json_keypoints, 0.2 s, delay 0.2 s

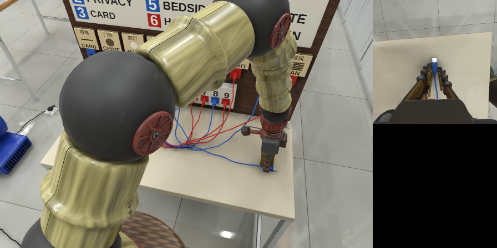R 513 -363 22, -2 -12 -99, -99 11 0, 15. Camera -42 -175 820, 66 12 -74, 17 -99 -1
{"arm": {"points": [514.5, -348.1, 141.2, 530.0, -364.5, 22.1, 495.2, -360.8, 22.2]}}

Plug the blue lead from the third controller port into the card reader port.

{"arm": {"points": [515.7, -335.4, 167.2, 524.1, -351.1, 48.1, 504.2, -349.5, 48.2]}}
